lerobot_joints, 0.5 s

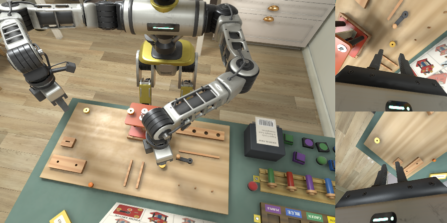R joints 117 67 -103 108 -77 98 -100, 401 -322 184, 0 0 -100, 64 77 0, 24. L joints 93 8 -89 62 92 -93 -15, 531 20 118, 0 0 -100, 93 36 0, 43. Torso joints 339. Base. Camera 758 59 742, -53 -4 -84, -7 100 0
{"right_j1.pos": 116.9, "right_j2.pos": 67.3, "right_j3.pos": -103.5, "right_j4.pos": 107.5, "right_j5.pos": -76.9, "right_j6.pos": 97.8, "right_j7.pos": -100.1, "right_grip.pos": 22, "left_j1.pos": 93.3, "left_j2.pos": 7.7, "left_j3.pos": -88.7, "left_j4.pos": 62.0, "left_j5.pos": 92.1, "left_j6.pos": -93.1, "left_j7.pos": -14.8, "left_grip.pos": 39, "t1.pos": 339.4, "forward.pos": 0.0, "left.pos": 0.0, "turn_left.pos": 0.0}

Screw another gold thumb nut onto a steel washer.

{"right_j1.pos": 116.4, "right_j2.pos": 67.5, "right_j3.pos": -103.8, "right_j4.pos": 107.7, "right_j5.pos": -77.3, "right_j6.pos": 97.2, "right_j7.pos": -100.1, "right_grip.pos": 22, "left_j1.pos": 86.9, "left_j2.pos": 7.9, "left_j3.pos": -90.6, "left_j4.pos": 61.2, "left_j5.pos": 87.9, "left_j6.pos": -87.5, "left_j7.pos": -6.7, "left_grip.pos": 39, "t1.pos": 344.3, "forward.pos": -0.1, "left.pos": 0.0, "turn_left.pos": 0.0}
